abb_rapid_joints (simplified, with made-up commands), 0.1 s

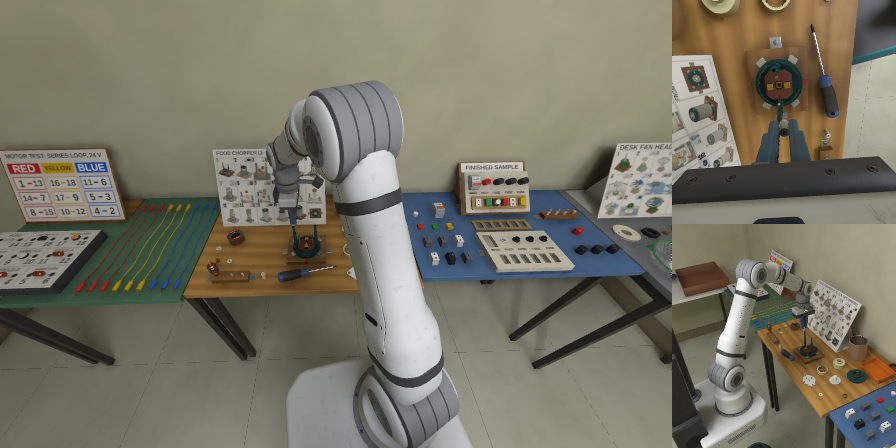R joints -16 27 99 0 54 116, 576 149 177, 0 1 -100, -98 18 0, 11. Torso joints 477. Base. Camera 3 132 710, 69 -15 -71, -21 -98 0
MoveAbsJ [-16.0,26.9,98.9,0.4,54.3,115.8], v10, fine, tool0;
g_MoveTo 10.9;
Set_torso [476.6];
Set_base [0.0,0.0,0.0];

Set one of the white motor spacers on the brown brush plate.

MoveAbsJ [-14.9,29.1,99.9,0.1,51.0,114.9], v150, fine, tool0;
g_MoveTo 0.3;
